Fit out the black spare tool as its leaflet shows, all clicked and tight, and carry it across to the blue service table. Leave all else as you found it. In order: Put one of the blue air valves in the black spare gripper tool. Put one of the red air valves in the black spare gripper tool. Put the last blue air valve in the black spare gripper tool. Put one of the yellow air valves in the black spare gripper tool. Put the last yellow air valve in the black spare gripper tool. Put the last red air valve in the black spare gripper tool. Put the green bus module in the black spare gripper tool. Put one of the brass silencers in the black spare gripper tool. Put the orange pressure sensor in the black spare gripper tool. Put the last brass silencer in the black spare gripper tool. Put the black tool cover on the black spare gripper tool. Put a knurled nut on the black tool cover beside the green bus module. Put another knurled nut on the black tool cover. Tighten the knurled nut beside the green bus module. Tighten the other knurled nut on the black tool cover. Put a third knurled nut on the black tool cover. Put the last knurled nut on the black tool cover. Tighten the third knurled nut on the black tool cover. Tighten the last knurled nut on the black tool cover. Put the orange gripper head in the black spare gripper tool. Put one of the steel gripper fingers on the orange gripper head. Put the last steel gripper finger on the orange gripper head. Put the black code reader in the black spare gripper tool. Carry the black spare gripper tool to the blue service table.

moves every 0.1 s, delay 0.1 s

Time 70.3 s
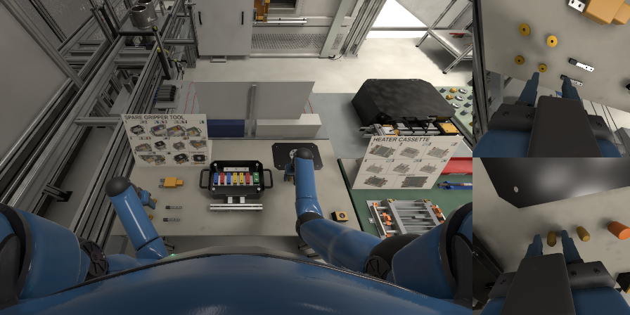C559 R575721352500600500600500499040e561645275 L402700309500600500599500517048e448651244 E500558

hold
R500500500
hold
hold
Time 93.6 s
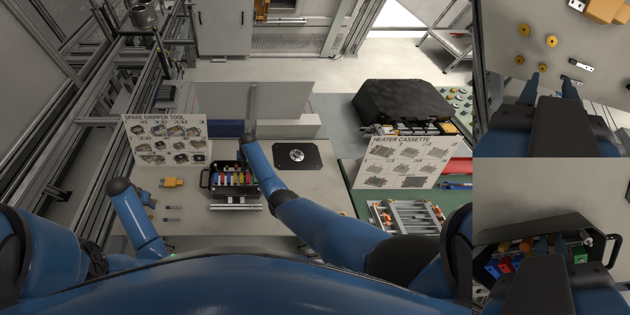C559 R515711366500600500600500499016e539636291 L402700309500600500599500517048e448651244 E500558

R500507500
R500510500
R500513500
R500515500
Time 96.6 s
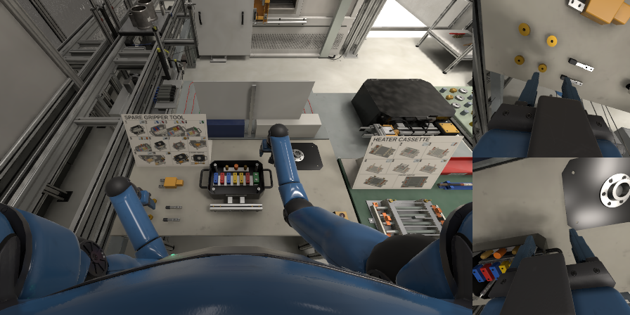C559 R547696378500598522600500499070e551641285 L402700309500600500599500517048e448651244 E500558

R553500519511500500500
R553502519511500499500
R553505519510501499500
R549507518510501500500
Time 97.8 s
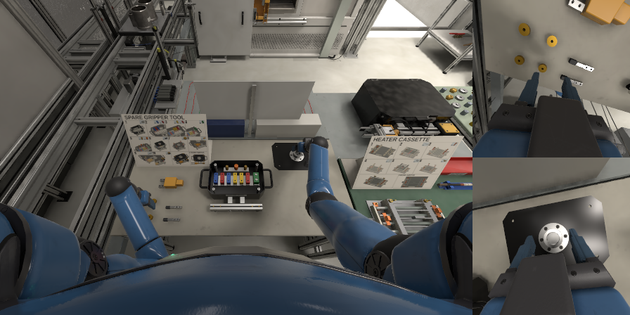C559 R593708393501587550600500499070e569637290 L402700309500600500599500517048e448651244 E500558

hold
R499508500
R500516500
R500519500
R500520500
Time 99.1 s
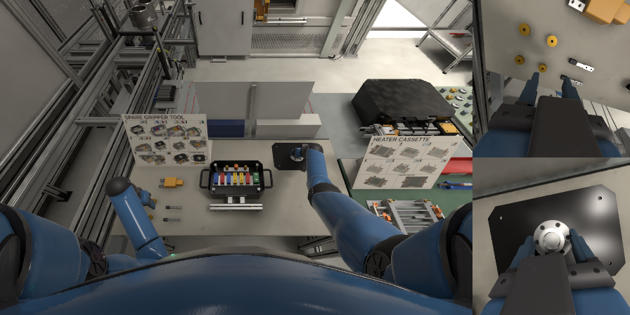C559 R592720394501586550600500499070e571633296 L402700309500600500599500517048e448651244 E500558

hold
hold
hold
hold
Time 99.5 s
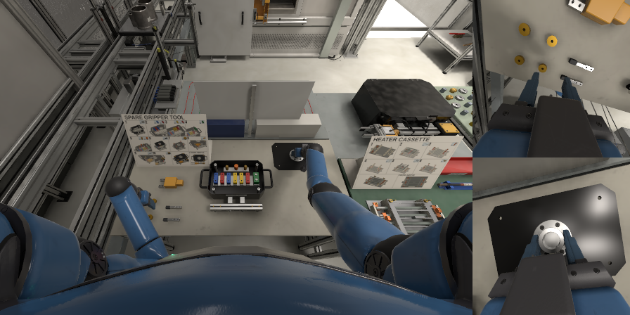C559 R592720394501586550600500499048e571633296 L402700309500600500599500517048e448651244 E500558

hold
R499488500
R498476499
R494462499
R488453494
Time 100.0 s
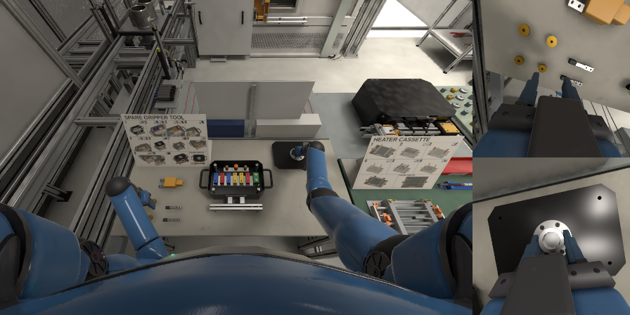C559 R591714392500587549600500499048e570636292 L402700309500600500599500517048e447651243 E500558

R477451489
R466455485
R456467480
R451478478
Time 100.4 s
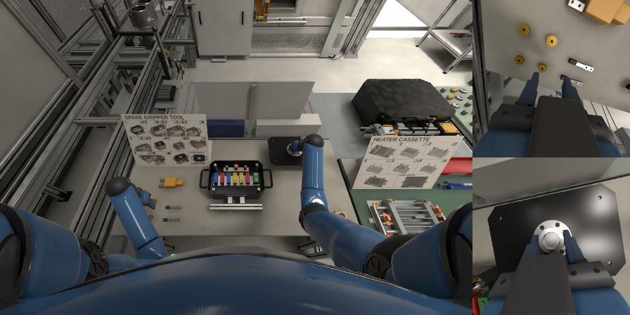C559 R580696387501587550600500498048e564643281 L402700309500600500599500517048e448651244 E500558

R448488476
R447492475
R447495474
R447496474
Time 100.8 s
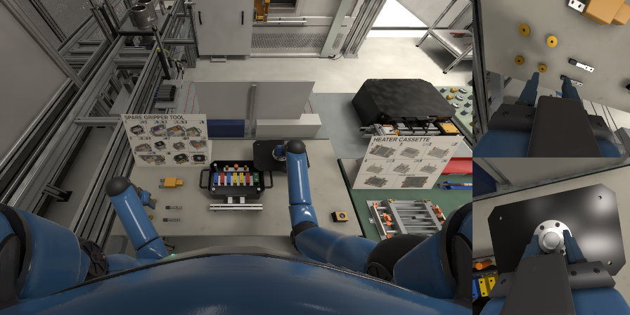C559 R557693376501587550600500498048e556648268 L402700309500600500599500517048e448651244 E500558

R446497475
R446497475
R447497475
R448497474
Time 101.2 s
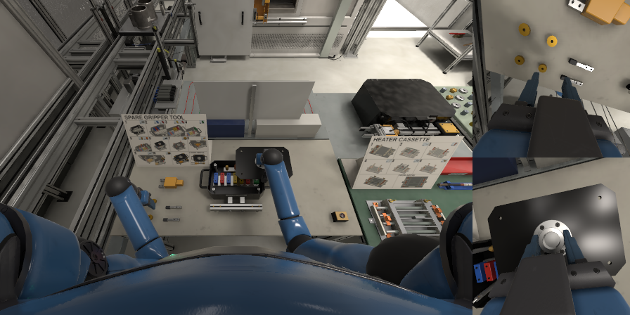C559 R531693364501587550600500498048e551650258 L402700309500600500599500517048e448651244 E500558

R450497475
R453497477
R460497481
R467497484
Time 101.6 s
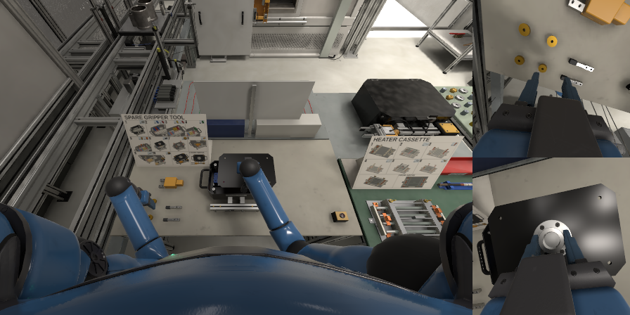C559 R513693355501587550600500498048e550650255 L402700309500600500599500517048e448651244 E500558

R474498487
R480499491
R489498495
hold
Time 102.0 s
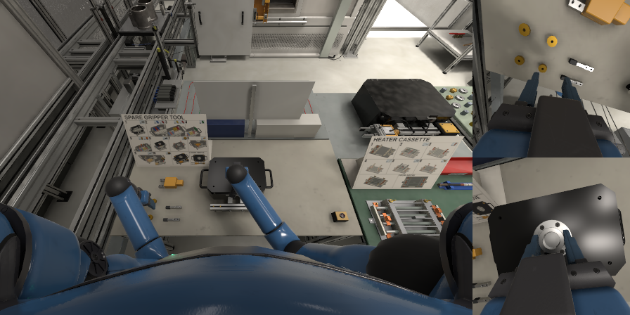C559 R502693350501587550600500499048e547650255 L402700309500600500599500517048e448651244 E500558

R500497499
hold
R500498499
R500501499501500500500
R501505499
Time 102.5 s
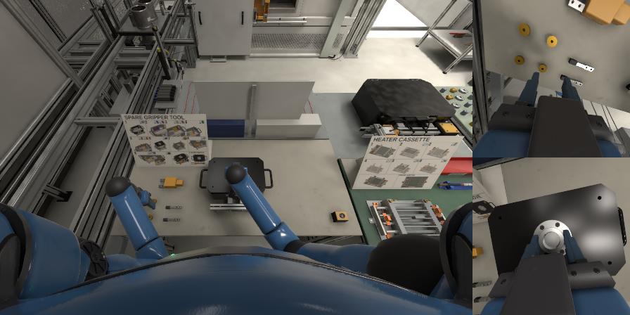C559 R502693350500587550600500499048e547650255 L402700309500600500599500517048e448651244 E500558

R501507499
R500506499
R500504499
R500504499
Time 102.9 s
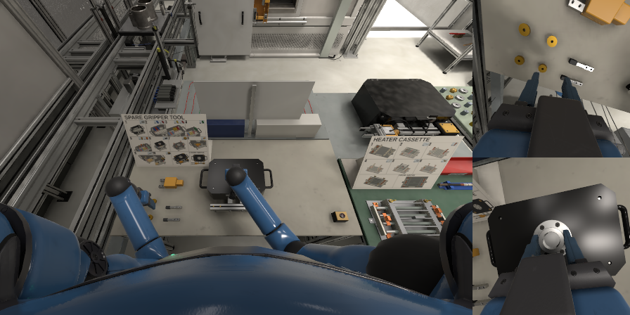C559 R502697350501586550600500499048e548650255 L402700309500600500599500517048e448651244 E500558

R500504499
R500503499
hold
hold
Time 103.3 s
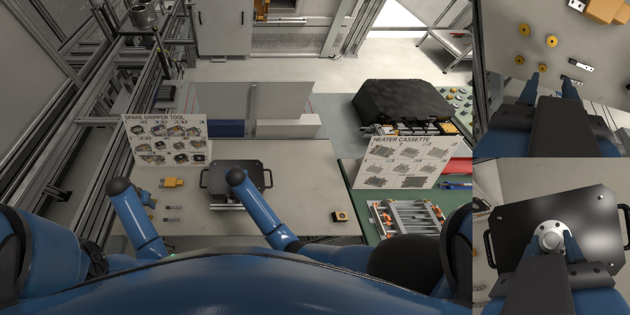C559 R502699350501586550600500499048e548650255 L402700309500600500599500517048e448651244 E500558

hold
R500498499
hold
R500498500
hold
R500498499
hold
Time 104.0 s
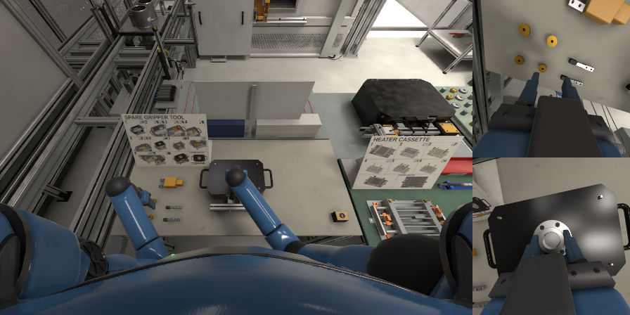C559 R502699350501586551600500499048e548650255 L402700309500600500599500517048e448651244 E500558

hold
hold
R500499500500500500517
hold
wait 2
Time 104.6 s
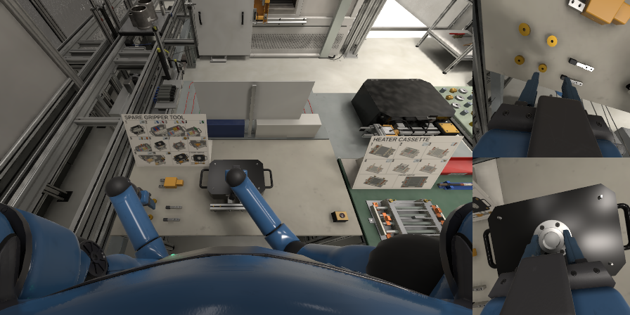C559 R502699350501586550600500499049e548650255 L402700309500600500599500517048e448651244 E500558

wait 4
R500500499
hold
hold
R500498500 L499499502500499500500
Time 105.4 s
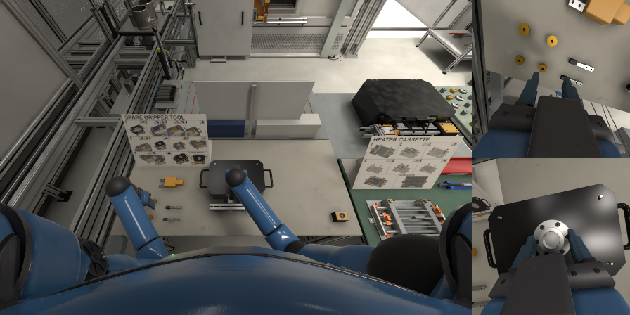C559 R502699350501586551600500499065e548650255 L402700309500600500599500517048e448651244 E500558

R500491500 L496499510500491500500
R502483500 L493500520500483500500
R512481497498500500500 L490506527500477500500
R524485493496500500500 L489514530500474500500
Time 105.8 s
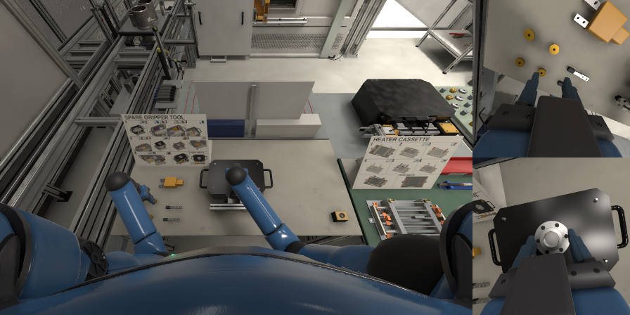C559 R504693350500587550600500499065e548650254 L399701317500600500592500539048e443651251 E500558

R537493488494500500500 L493523523500480500500
R547499484493500500500 L497528512501489500500
R551502482493500500500 L499526504
R552502482492500500500 L500520501501499500500
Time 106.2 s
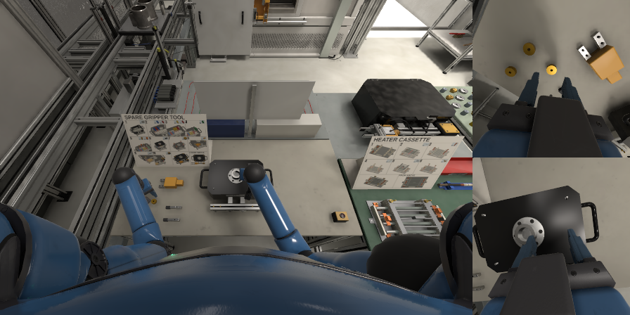C559 R523691343500591541600501499065e554651246 L397712324500600500582500557048e440650256 E500558

R551502482492500499500 L500511500
R550503483492500499500
R550503483492500499500
R551503483492500499500
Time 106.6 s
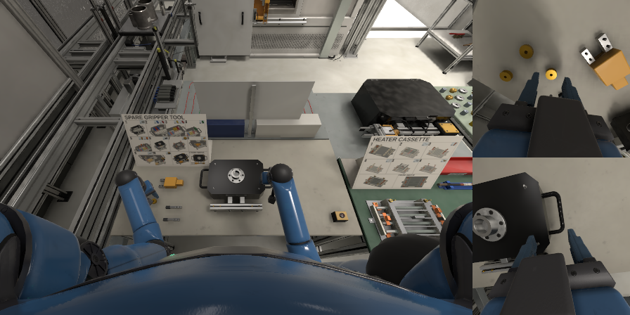C559 R543692336499595531600501500065e556651241 L397715324500600500582500557048e440650257 E500558

R552502483492501499500
R552502482492501499500
R551503482492500500500
R551503483492500499500
